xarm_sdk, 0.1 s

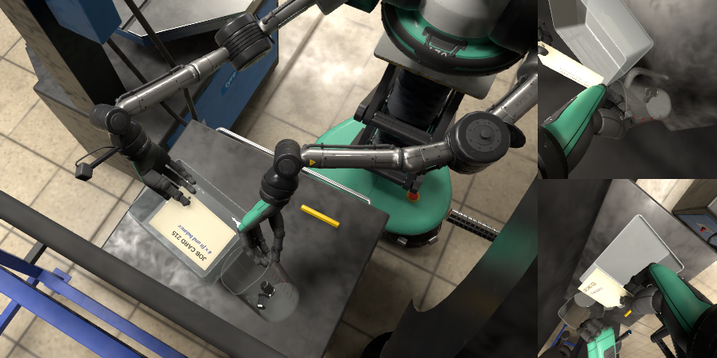R 634 -326 935, 10 93 -36, -3 -36 -93, 0, tips 16 43 125, 21 53 125, 4 52 125, -12 45 121, -27 50 109. L 643 -113 903, 59 61 -53, -30 77 56, 0, tips 17 -43 123, 21 -55 124, 3 -50 124, -12 -49 121, -28 -52 109. Camera 830 8 1826, -33 -21 -92, -48 88 -3
right.set_servo_cartesian([633.6, -325.8, 935.4, -111.4, -0.4, -6.0])
right.set_gripper_position(0)
right.move_thumb(15.6, 42.6, 124.6)
right.move_index(20.7, 52.5, 125.0)
right.move_middle(3.5, 52.4, 124.8)
right.move_ring(-11.9, 45.4, 120.8)
right.move_little(-27.3, 49.6, 109.5)
left.set_servo_cartesian([643.1, -112.6, 902.8, 133.5, 40.1, 167.4])
left.set_gripper_position(0)
left.move_thumb(17.2, -42.6, 122.6)
left.move_index(20.8, -55.5, 124.3)
left.move_middle(2.6, -49.9, 124.2)
left.move_ring(-12.0, -48.7, 120.5)
left.move_little(-28.0, -51.6, 109.3)

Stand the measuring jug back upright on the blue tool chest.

right.set_servo_cartesian([629.0, -336.7, 914.3, -114.1, -0.2, -5.4])
right.move_thumb(19.5, 69.9, 111.6)
right.move_index(19.4, 33.4, 115.2)
right.move_middle(4.4, 44.3, 120.8)
right.move_ring(-11.9, 45.2, 120.5)
left.set_servo_cartesian([640.8, -99.2, 903.0, 142.0, 40.3, 174.0])
left.move_thumb(11.0, -76.4, 101.7)
left.move_index(19.5, -35.5, 114.3)
left.move_middle(5.5, -36.9, 116.2)
left.move_ring(-11.4, -46.5, 119.0)
